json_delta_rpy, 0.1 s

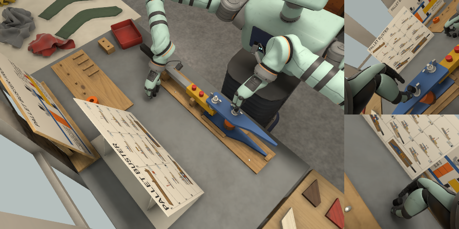R 556 -254 864, -3 2 -100, 100 9 -3, 16, tips 12 19 105, 13 60 106, 5 36 58. L 462 67 1031, 0 0 -100, -100 9 0, 15, tips 13 -20 105, 13 -58 106, 5 -37 62. Base. Camera 898 191 1669, -35 -35 -87, -69 73 -1

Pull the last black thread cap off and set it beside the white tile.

{"right": {"position": {"x": 0.1, "y": 1.1, "z": 0.1}, "grip": 0.21}, "left": {"position": {"x": 0.2, "y": 1.1, "z": -0.2}, "grip": 0.18}}
